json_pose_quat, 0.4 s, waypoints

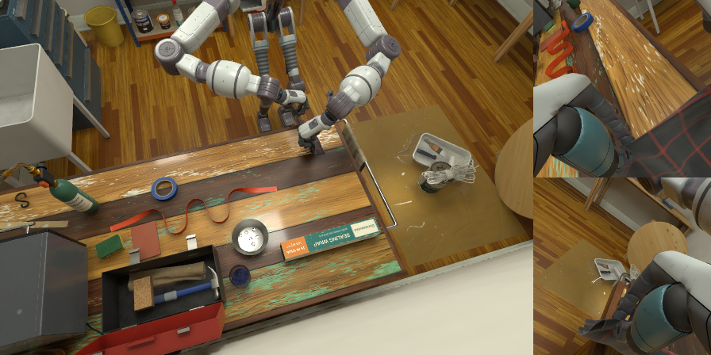R 605 -105 106, 2 13 -99, 1 99 13, 0, tips 21 55 151, 30 71 154, 6 69 152. L 781 -101 103, 1 14 -99, 0 99 14, 0, tips 22 -50 152, 33 -66 155, 6 -63 153. Base. Camera 1421 -489 1192, -43 13 -90, 28 96 0
{"right": {"position": [0.605, -0.105, 0.106], "rotation": [0.010, 0.004, 0.998, 0.064], "gripper": 0.000, "thumb": [0.021, 0.055, 0.151], "index": [0.030, 0.071, 0.154], "middle": [0.006, 0.069, 0.152]}, "left": {"position": [0.781, -0.101, 0.103], "rotation": [0.006, 0.002, 0.998, 0.068], "gripper": 0.000, "thumb": [0.022, -0.050, 0.152], "index": [0.033, -0.066, 0.155], "middle": [0.006, -0.063, 0.153]}, "base": [0.000, 0.000, 0.000]}

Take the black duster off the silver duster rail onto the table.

{"right": {"position": [0.605, -0.172, 0.062], "rotation": [0.009, 0.004, 0.991, 0.133], "thumb": [0.025, 0.077, 0.141], "index": [0.029, 0.054, 0.147], "middle": [0.007, 0.065, 0.150]}, "left": {"position": [0.781, -0.169, 0.060], "rotation": [0.009, 0.001, 0.991, 0.137], "thumb": [0.024, -0.076, 0.141], "index": [0.029, -0.048, 0.147], "middle": [0.006, -0.058, 0.150]}}
